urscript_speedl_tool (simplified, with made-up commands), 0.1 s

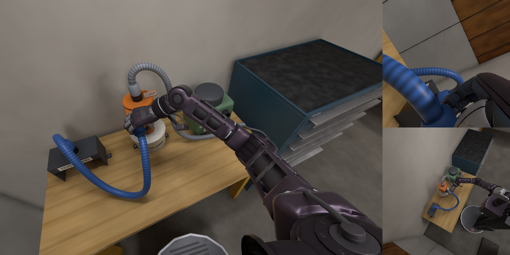R -181 428 347, -41 89 20, -85 -30 -43, 33, tips 13 16 104, 18 61 105, 3 61 106, -10 60 102, -23 56 91. Base. Head -15 50. Camera 677, 0 77 64, 100 0 0

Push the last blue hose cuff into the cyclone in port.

speedl(in_tool([-0.053, 0.005, 0.022, 0.00, 0.00, 0.00]), a=5)
rq_move(201)
set_thumb([0.022, 0.070, -0.080])
set_index([0.000, -0.050, -0.030])
set_middle([0.000, -0.030, -0.020])
set_ring([0.001, -0.011, -0.009])
set_little([0.000, 0.000, 0.000])
set_base([0.000, 0.000, 0.00])
set_head([0.00, 0.00])
